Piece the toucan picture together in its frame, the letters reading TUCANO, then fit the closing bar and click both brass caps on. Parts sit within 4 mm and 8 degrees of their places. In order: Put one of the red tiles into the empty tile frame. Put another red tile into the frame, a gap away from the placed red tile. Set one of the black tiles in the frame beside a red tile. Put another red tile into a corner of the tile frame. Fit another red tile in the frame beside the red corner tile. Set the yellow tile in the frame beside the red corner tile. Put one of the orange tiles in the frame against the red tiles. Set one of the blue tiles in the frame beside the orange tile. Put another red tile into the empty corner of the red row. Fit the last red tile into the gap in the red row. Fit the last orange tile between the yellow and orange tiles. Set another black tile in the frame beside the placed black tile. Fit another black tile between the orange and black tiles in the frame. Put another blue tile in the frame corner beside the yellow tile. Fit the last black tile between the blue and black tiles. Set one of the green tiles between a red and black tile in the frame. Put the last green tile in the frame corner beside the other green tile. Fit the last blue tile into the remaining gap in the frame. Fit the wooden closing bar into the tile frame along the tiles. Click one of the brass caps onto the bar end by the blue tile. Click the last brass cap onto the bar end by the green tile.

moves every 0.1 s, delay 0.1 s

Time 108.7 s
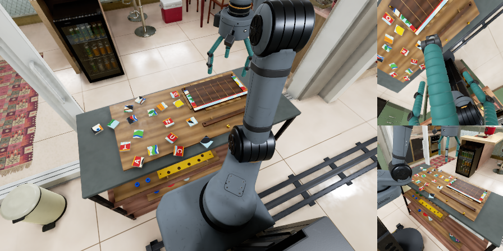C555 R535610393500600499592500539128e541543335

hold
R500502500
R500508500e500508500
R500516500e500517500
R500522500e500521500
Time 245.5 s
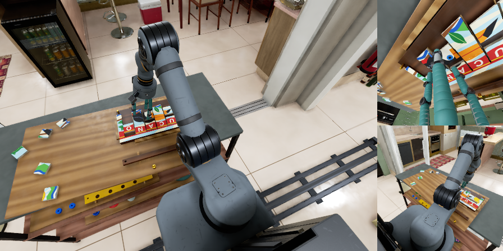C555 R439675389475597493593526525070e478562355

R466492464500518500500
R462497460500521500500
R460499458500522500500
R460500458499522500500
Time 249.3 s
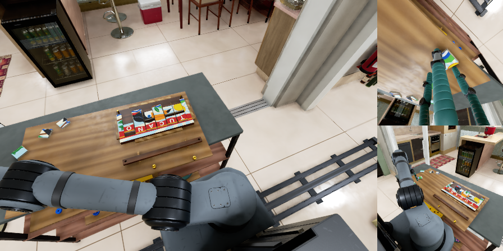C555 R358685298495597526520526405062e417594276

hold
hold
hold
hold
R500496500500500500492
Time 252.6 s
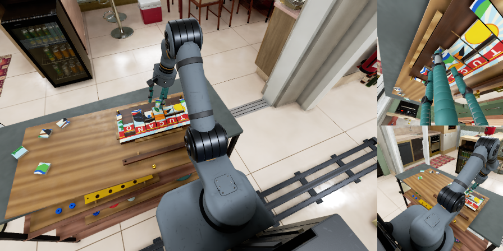C555 R462672410467594489593534513058e500570372

R530505530503489503500
R520503520503492502500
R511502511504495501500
R504501504
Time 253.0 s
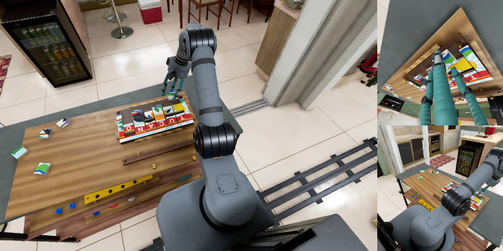C555 R474674421465593487589537528058e508577378

hold
hold
R499503501
R499506501
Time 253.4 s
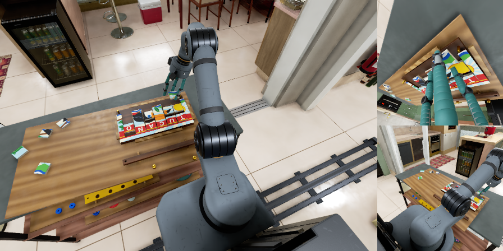C555 R475674421466593489588536530058e508577378

R499511500
R499514500
R499512501
R500508500
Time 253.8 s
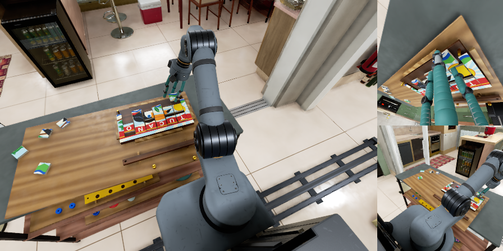C555 R474679421466593488588536530058e508580380

R502504501
R503501501500500499500
R501502499501500495500
R499503496503500492500
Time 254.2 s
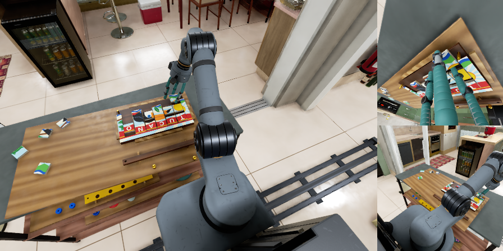C555 R475681422467594489589535529058e506581379

R500502492503500493500
R503501489501500496500
R503500490
R502500493499500500510
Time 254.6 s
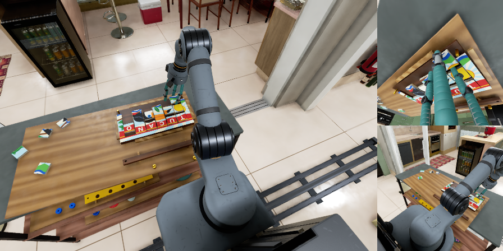C555 R475682418475596492591526531058e504576377

R501500496500500500508
hold
hold
R500499501499500499500
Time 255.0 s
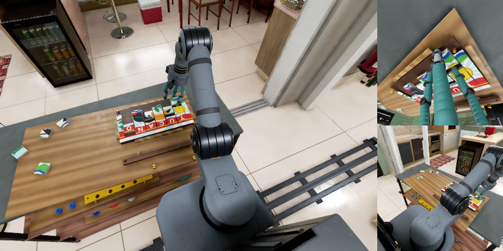C555 R476682417475596492592526531066e504575376

R500498501496500498500
R499497501492500498500
R500497501491500497500
R501497499492500497500
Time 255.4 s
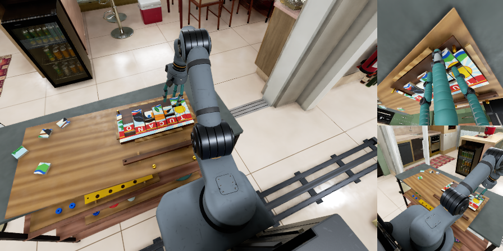C555 R476681417478596484592526528066e503581379

R502498492494500498500
R504499487
R504500487
R503500490
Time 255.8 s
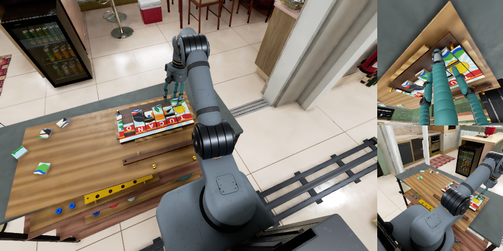C555 R477680414480595478593526527066e503581379

R502500494
hold
hold
R499497503
